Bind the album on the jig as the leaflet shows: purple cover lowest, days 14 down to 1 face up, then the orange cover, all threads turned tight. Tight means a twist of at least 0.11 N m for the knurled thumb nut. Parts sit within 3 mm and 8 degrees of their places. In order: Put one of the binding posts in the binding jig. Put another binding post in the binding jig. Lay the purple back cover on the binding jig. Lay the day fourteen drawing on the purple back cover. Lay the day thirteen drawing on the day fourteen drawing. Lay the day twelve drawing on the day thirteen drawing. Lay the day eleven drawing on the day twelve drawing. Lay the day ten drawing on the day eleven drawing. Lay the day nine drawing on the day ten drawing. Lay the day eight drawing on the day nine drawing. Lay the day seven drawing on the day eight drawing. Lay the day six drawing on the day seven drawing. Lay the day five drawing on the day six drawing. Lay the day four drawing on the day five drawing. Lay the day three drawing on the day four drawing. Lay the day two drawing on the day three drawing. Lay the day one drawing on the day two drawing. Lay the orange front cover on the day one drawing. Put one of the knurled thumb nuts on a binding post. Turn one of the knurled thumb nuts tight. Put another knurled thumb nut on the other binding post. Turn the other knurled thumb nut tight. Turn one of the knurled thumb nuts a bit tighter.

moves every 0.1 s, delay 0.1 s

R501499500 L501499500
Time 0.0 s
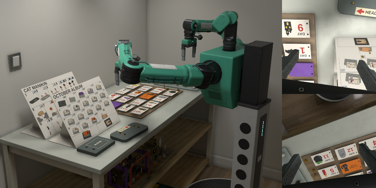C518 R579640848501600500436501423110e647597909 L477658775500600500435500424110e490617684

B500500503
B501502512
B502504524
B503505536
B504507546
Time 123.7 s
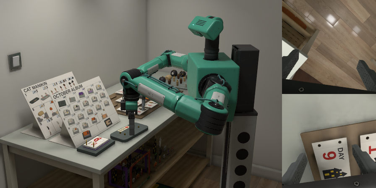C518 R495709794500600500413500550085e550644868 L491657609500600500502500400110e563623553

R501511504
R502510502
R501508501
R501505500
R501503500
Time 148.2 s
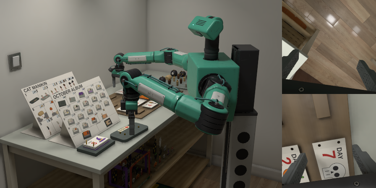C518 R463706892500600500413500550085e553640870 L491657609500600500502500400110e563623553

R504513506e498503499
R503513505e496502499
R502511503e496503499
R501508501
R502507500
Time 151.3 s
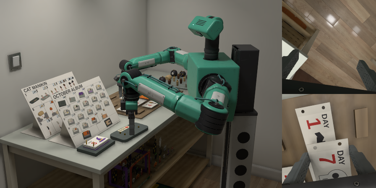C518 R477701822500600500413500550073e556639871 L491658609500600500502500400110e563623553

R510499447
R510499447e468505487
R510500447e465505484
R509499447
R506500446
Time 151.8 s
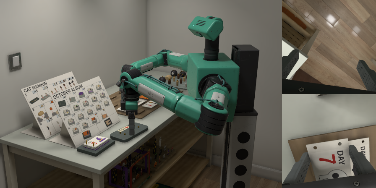C518 R483701792500600500413499550073e541642865 L491658609500600500502500400110e563624553

R503500446
R499499447
R495499447
R491499447
R488499448500499500500
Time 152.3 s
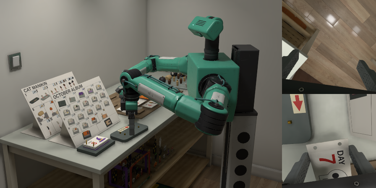C518 R483701759500600500413500550073e513650844 L491658609500600500502500400110e563623553

R484499450e463502456
R480499451
R477499452
R475499454
R474498455
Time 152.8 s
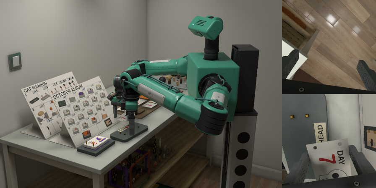C518 R472702731500600501413500549073e495651818 L491658609500600500502500400110e563623553

R473498455
R473499455
R473499455
R473499455
R473499455
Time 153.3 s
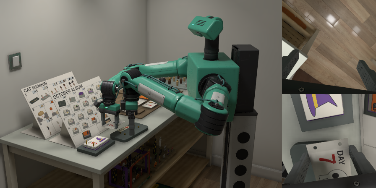C518 R456701705500600501413500549073e486650790 L491658609500600500502500400110e563623553

R473499456
R474499458
R478498465499500501500
R483498474
R489499485
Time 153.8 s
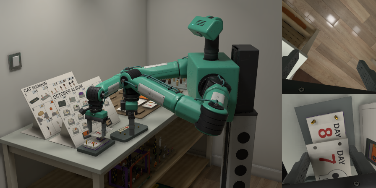C518 R444701684501600501413500549073e485647767 L491658609500600500502500400110e563623553

R494499493
hold
R500499501
hold
hold
R499502497500499500500
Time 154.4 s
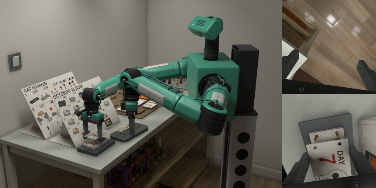C518 R440701679500600500413500549073e486646761 L491658609500600500502500400110e563623553

R497505494
R498505495
R500504499
R501505501
R501506502
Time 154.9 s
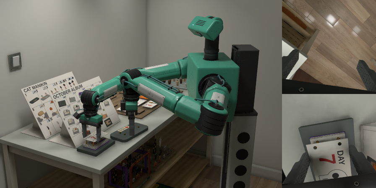C518 R439704677500600500413500549073e486647758 L491658609500600500502500400110e563623553

R501508501
R501510501
R501509501
R501507501
hold
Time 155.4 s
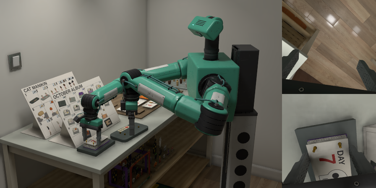C518 R439709677500600500413500549073e487650757 L491658609500600500502500400110e563623553

hold
R501499501
hold
R501499501500500500510
R502499501500500500509
hold
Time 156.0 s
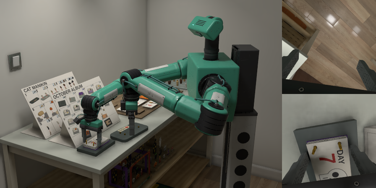C518 R439710677500600500413500549083e487650757 L491658609500600500502500400110e563623553

hold
R501497501
R501489501
R503480504500500500503
R509479516
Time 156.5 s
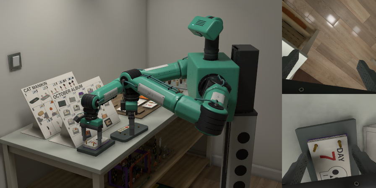C518 R440706677500600500413500549085e486648758 L491658609500600500502500400110e563623553

R516483530
R522490541
R526497546
R528500548
R528500548
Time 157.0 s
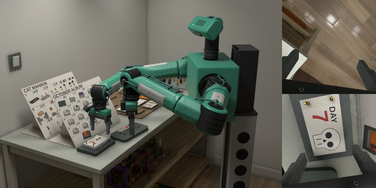C518 R451702698499600500413499549085e486649785 L491658609500600500502500400110e563623553

R527500549
R527501549
R528501548
R528500548
R527500549
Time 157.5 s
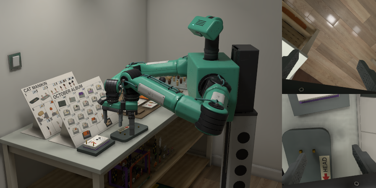C518 R466702725499600500413499548085e493650814 L491658609500600500502500400110e563623553

R527501549
R526501549
R525501549
R524501550
R522501551
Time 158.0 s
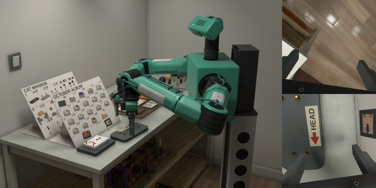C518 R479702751500600500413500548085e509649840 L491658609500600500502500400110e563623553

R519500552500501500500
R517500552
R516500553
R514501553
R511501553
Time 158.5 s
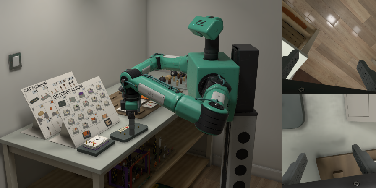C518 R488703780500600500413500549085e535645861 L491658609500600500502500400110e563623553

R510500553
R508499553
R507500553
R507501554
R507500554
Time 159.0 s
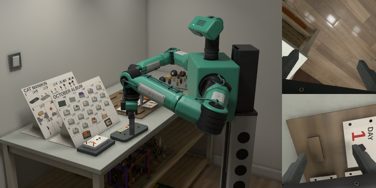C518 R492703807500600500413500549085e556640871 L491657609500600500502500400110e563623553

R507499554
R506500553
R506500553
R507500553
R507500554501501500500
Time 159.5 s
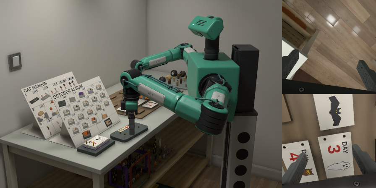C518 R496704840500600500413500549085e580632875 L491657609500600500502500400110e563623553

R507500554
R507500553e517496501
R507499553e515499500
R506499553
R506500553
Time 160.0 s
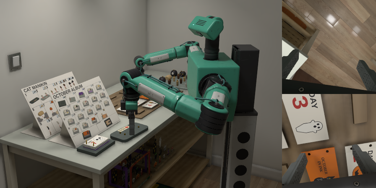C518 R499704870500600500413500550085e590629875 L491657609500600500502500400110e563623553

R507500552
R507499553
R507499553
R506500550
R505500541
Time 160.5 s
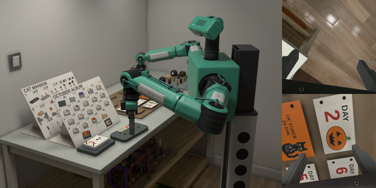C518 R502704896501600500413501550085e590628875 L491657609500600500502500400110e563623553

R504499531
R503499519
R502499510
hold
hold
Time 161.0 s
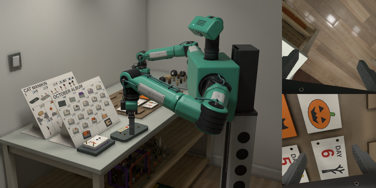C518 R503704909500600500413501550085e587629875 L491657609500600500502500400110e563623553

hold
hold
hold
R501498498
hold
hold
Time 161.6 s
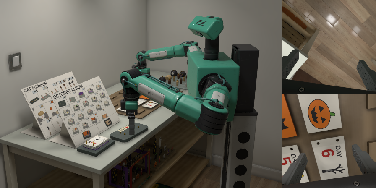C518 R503704909500600500413500550085e587629875 L491657609500600500502500400110e563623553

R501499499
hold
R501500500
R502505501
R504511502
R504513503
R503513502500500501500
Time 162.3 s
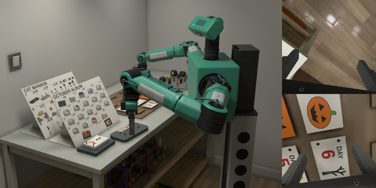C518 R504708910501600500413500550085e587629875 L491657609500600500502500400110e563623553

R502512501
R502509500
R501506500
R500505500
hold
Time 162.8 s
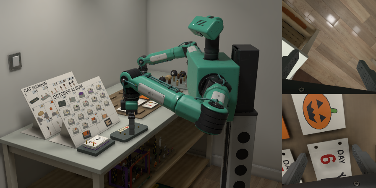C518 R504714910500600500413500550085e585630875 L491657609500600500502500400110e563623553

R501500499
R501499499500500500485
hold
hold
hold
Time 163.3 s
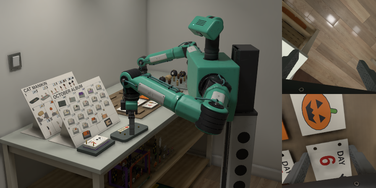C518 R504715910500600500413500550073e585630875 L491657609500600500502500400110e563623553

R501497499
R501489499500500500496
R501479499
R501471491
R499469480e512499500
R496478465
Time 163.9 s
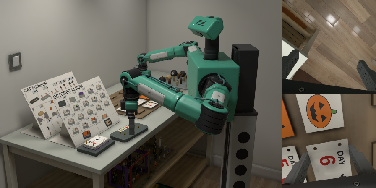C518 R504707909500600500413500550073e588629875 L491657609500600500502500400110e563623553

R495491453
R495498448
R494499446
R494499445
R494499445
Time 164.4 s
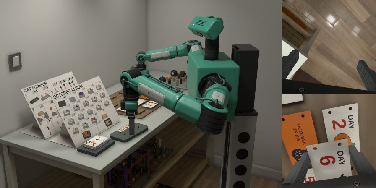C518 R501701881500600501413500550073e592628875 L491657609500600500502500400110e563623553

R493499445
R493499445
R494499445
R494499446
R494500446
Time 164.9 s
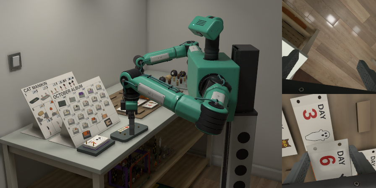C518 R497701854500600500413500550073e587629875 L491657609500600500502500400110e563623553

R494499446
R494499445
R494500445
R494500446e461512495
R494499446e458510492
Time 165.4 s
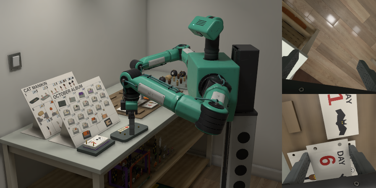C518 R493701824500600500413500550073e571635874 L491657609500600500502500400110e563623553

R494498446
R494499446
R494500446
R493499446
R492499447e449512473
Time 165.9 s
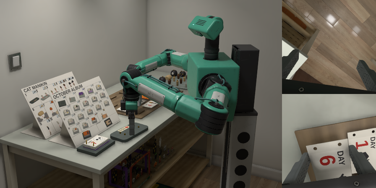C518 R489701791500600500413500550073e541644865 L491658609500600500502500400110e563623553

R490499447499499500500e449509469
R488499447e451510466
R486499448e452509461
R484499449500500500500
R482499449
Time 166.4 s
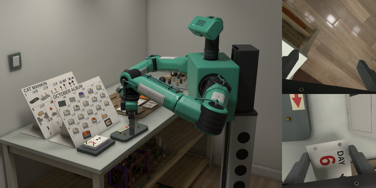C518 R482701761500600500413500550073e514649845 L491658609500600500502500400110e563623553

R481499450
R480499452
R477499452
R476499452
R475499453
